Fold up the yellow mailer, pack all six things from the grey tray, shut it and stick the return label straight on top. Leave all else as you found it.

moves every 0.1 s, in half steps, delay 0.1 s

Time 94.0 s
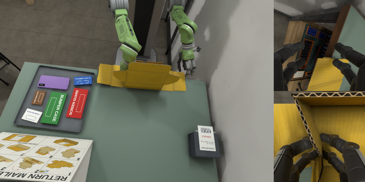C565 R509698363500600500600500497000t518494646i518508646m482506646r482492646e493642438 L598700376521583449523445420056t518536647i518464647m482464647r482536647e582666483

L501486463499500503500
L500460476501500509500
L498434489506502515500
L489424495509502523500
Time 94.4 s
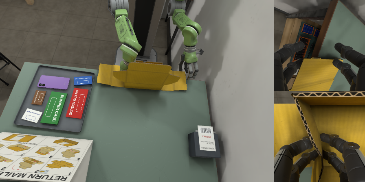C565 R509698363500600500600500497000t518494646i518508646m482506646r482492646e493642438 L599694370518585450526447419056t518536647i518464647m482463647r482536647e583666475

L482428498511500531500
L477438499515496536500m500502499
L476448497515494536500
L476462497515492536500m500503499
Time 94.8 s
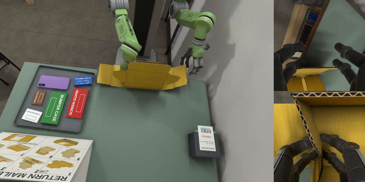C565 R509698363500600500600500497000t518494646i518508646m482506646r482492646e493642438 L594680369499590457537460416056t518536647i518464647m482463647r482536647e584662464

L477474499516490535500
L478482500518488534500
L478486500519486531500
L477492499519482528500m500502500
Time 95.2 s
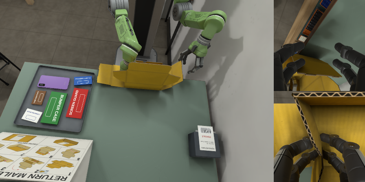C565 R509698363500600500600500497000t518494646i518508646m482506646r482492646e493642438 L588675369477592467553484417056t518536647i518464647m482464646r482536647e587657454

L477494499522480526500
L477496499523478523500
L477498499523478523500m500502501
L476498497523476520500
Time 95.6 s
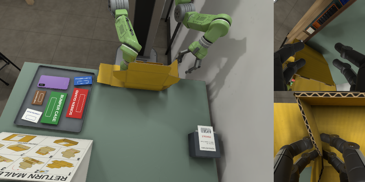C565 R509698363500600500600500496000t518494646i518508646m482506646r482491646e493642438 L583674369465591478566507425056t518536647i518464647m482464646r482536647e588654448

L476498497524476518500
Re499510506 L477500499525474515500e500480486
L477500499525474512500m500499500
L477500501524472508500m500498500
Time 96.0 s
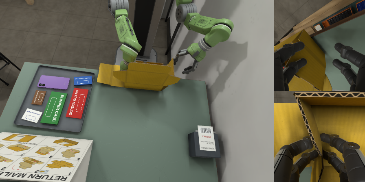C565 R509698363500600500600500496000t518494646i518508646m482506646r482492646e493642438 L579674369458590486576526440056t518536647i518464647m482467647r482536647e589651445

L478500500526472506500
L477500499526472506500m500497500
L477500499526472506500
L477502499526472506500
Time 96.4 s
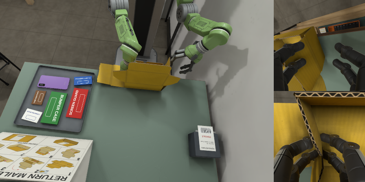C565 R509698363500600500600500496000t518494646i518508646m482506646r482492646e493642438 L573674369455589495585541466056t518536647i518464647m482465647r482536647e588648442

L474504498524474508500
L471512496522476511500m500498500
L468518493521478517500
L462526490516484523500
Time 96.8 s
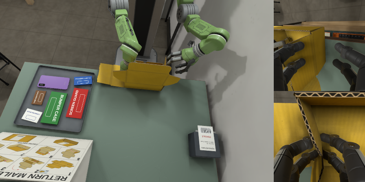C565 R509698363500600500600500496000t518494646i518508646m482506646r482492646e493642438 L567676368448585502585552490056t518536647i518464647m482464647r482536647e588649438

L453532488511490527500
L449532489505494521500m500498500
L450528491500498507500
L461522495498500487500
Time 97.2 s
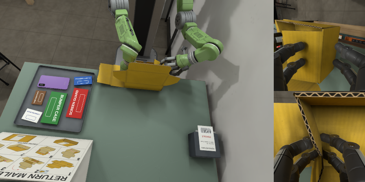C565 R509698363500600500600500496000t518494646i518508646m482506646r482492646e493642438 L557682365436577503577564497055t518536647i518465646m482463647r482536647e587658436

L476516500499500470500i500498501m500501500
L485512503496498462500
L488514501497498461500
L488516501497500461500
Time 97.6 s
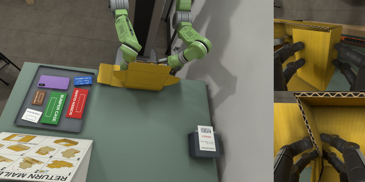C565 R509698363500600500600500496000t518494646i518508646m482506646r482492646e493642438 L554685365457590502590543497057t518536647i518463647m482464647r482536647e582656436

L488518501497502461500
L491520501497500461500
L493520500497500461500i500501500
L493520500499500462500
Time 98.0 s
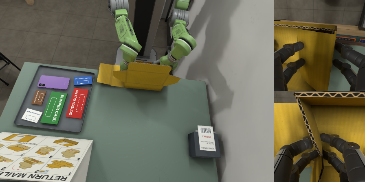C565 R509698363500600500600500497000t518494646i518508646m482506646r482492646e493642438 L553690365485599501599515496056t518536647i518463647m482464646r482536647e576654436

L493518500497500468500i500501499
L496512501498500479500m500501500
hold
hold
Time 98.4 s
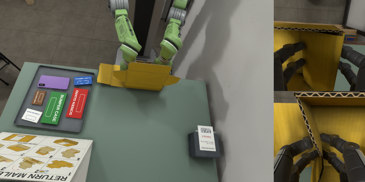C565 R509698363500600500600500497000t518494646i518508646m482506646r482492646e493642438 L552692365500600500600500496055t518536647i518465646m482464646r482536647e573653436

L505504497500502500500t500497500r500497500
L507506493500504500500t500495500r500495500
L508506494t500495500i500500501m500500501r500495500
L508506497t500495500m500500501r500495500
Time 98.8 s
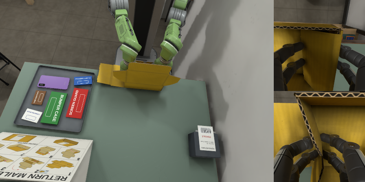C565 R509698363500600500600500497000t518494646i518508646m482506646r482492646e493642438 L553693365500600500600500494052t518532647i518464646m482464646r482533647e573653435

L508504497t500495500m500501500r500495500
L508504497t500495500m500501500r500494500
L509504499501500502500t500495500r500494500
L507504500501500504500t500495500i500501500m500501500r500494500
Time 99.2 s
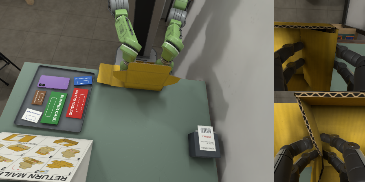C565 R509698363500600500600500497000t518494646i518508646m482506646r482492646e493642438 L554694364500600500600500494047t518526647i518463647m482463647r482526647e573653435

L507502500501500504500t500495500r500494500
L509500499501500504500t500497500i500501500m500501500r500494500
L509498499501500504500t500501500r500494500
L510498500501500504500i500501500m500500499r500494500
